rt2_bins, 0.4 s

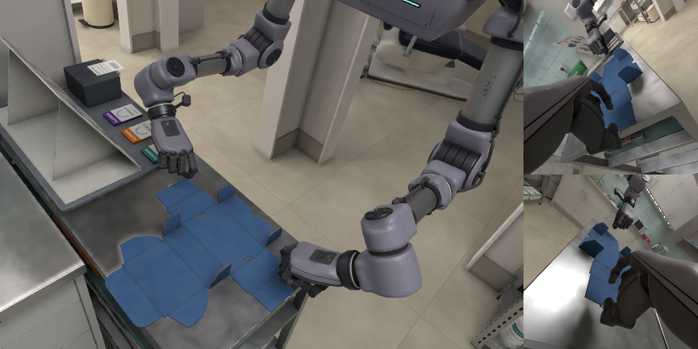R 413 -199 36, 17 17 -97, 16 97 20, 14, tips 15 26 108, 23 67 109, 5 43 74, -11 40 66, -27 38 59. L 418 174 36, 17 -17 -97, -13 97 -20, 14, tips 16 -26 108, 23 -66 109, 5 -43 74, -11 -40 66, -27 -38 59. Base. Camera 825 343 697, -59 -43 -68, -69 71 15

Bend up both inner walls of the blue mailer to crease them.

0 126 132 104 118 130 127 217 128 128 128 128 128 128 128 128 128 128 128 128 128 128 128 128 123 104 136 131 128 218 128 128 128 128 128 128 128 128 128 128 128 128 128 128 128 128 128 128
